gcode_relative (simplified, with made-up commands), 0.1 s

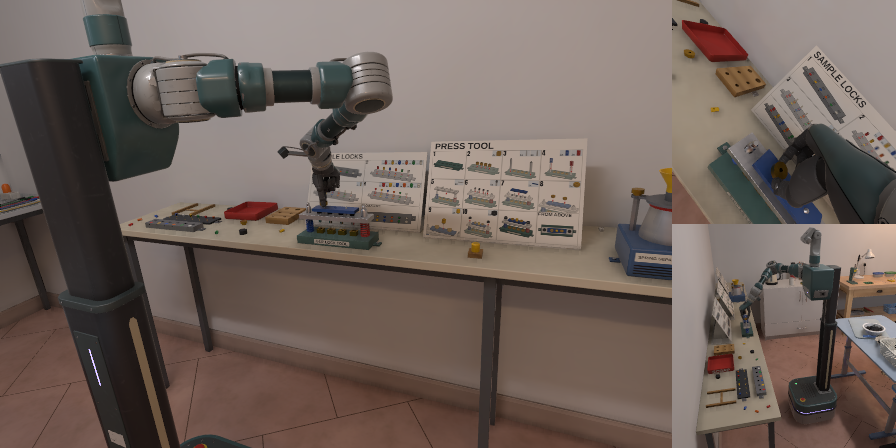R 542 -178 131, -1 -1 -100, 95 30 -1, 10, tips 14 28 124, 15 62 125, 7 45 63, -10 43 56, -22 42 51. Base. Camera -549 -750 457, 85 42 -31, 42 -91 -8

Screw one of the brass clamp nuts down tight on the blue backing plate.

G91 G1 X-0.3 Y-1.1 Z0.9 A-0.1 B-0.4 C-11.6 S0.0
